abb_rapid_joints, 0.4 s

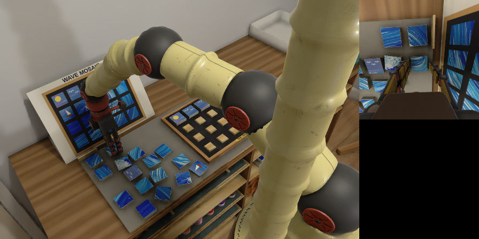R joints -30 53 22 59 0 46 -78, 668 371 47, 0 -1 -100, 95 32 -1, 59. Torso joints 263. Base. Camera -159 341 940, 68 -20 -70, -33 -94 -5
MoveAbsJ [-30.2,53.0,21.9,59.0,-0.4,46.1,-78.0], vmax, fine, tool0;
g_MoveTo 58.5;
Set_torso [263.0];
Set_base [0.0,0.0,0.0];

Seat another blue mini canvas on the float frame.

MoveAbsJ [-30.2,53.8,22.0,58.6,-0.4,45.4,-77.9], vmax, fine, tool0;
Set_base [0.1,-0.1,0.0];
